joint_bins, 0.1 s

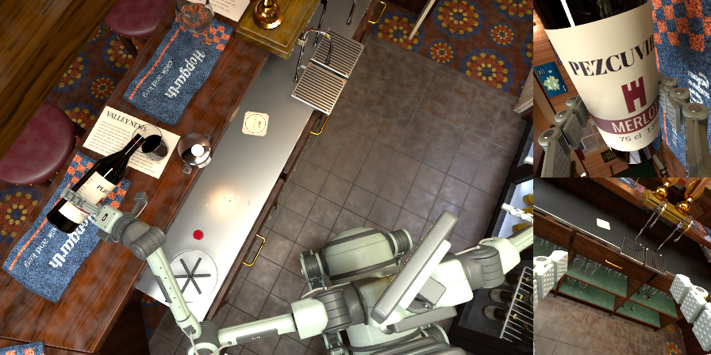R joints 19 64 72 131 -49 100 -1, 267 -301 355, 68 67 -30, 73 -63 27, 116. L joints -9 87 49 91 -137 71 -57, 514 759 359, 66 68 -31, -23 -21 -95, 71. Torso joints 272. Camera 224 349 1273, 23 -6 -97, -27 -96 -1

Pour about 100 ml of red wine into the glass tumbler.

128 128 128 128 128 128 128 255 128 129 128 127 128 128 126 136 128
